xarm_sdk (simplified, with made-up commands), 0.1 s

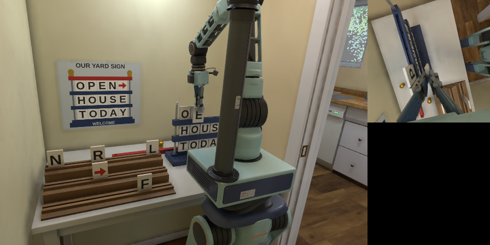R 426 -39 298, 0 -10 -99, -100 -1 0, 7. Base. Camera -571 482 572, 87 -39 -30, -39 -92 6
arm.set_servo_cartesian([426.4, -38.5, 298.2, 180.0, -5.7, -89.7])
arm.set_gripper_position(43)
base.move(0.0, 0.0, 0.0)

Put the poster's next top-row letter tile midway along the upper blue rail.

arm.set_servo_cartesian([437.5, -87.1, 303.2, 180.1, -6.2, -89.7])
arm.set_gripper_position(1)
base.move(-0.1, 0.2, 0.0)
